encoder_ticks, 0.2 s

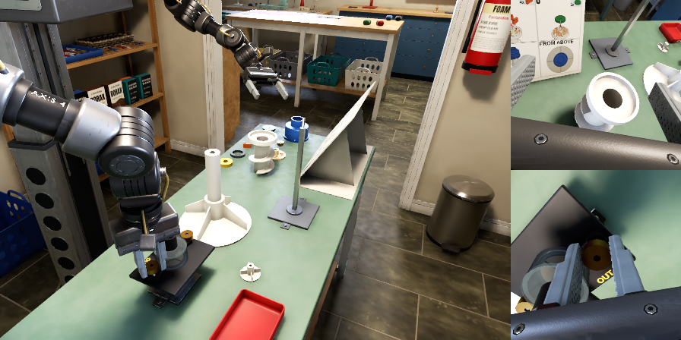R joints 41 57 -77 88 -59 -23 -21, 396 -443 853, 0 0 -100, -74 -67 0, 26. L joints 23 50 -48 90 -23 11 -128, 550 246 985, 53 -74 -41, -76 -63 17, 110. Torso joints 940. Base. Camera 649 -891 1356, -11 86 -51, 99 14 2
2520,2695,1173,3048,1378,1786,1813,26,2311,2615,1502,3068,1787,2175,589,110,940,0,0,2048

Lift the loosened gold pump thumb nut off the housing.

2536,2698,1188,3048,1348,1794,1862,16,2311,2614,1502,3067,1787,2175,589,110,940,0,0,2048
